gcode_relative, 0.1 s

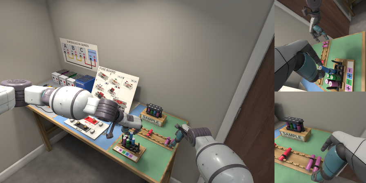R 822 -167 928, -1 45 -89, 100 2 -1, 57, tips 22 5 154, 21 110 155, 8 54 93. L 647 31 1017, 28 23 -93, -70 72 -3, 4, tips 22 -41 153, 25 -74 155, 9 -55 79. Base. Camera 144 -287 1622, 75 44 -50, 52 -85 4

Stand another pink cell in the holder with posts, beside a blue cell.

T1 G91 G1 X0.6 Y2.7 Z-2.9
T2 G91 G1 X-0.1 Y-0.6 Z-4.4 A0.0 B0.0 C0.0 S0.0
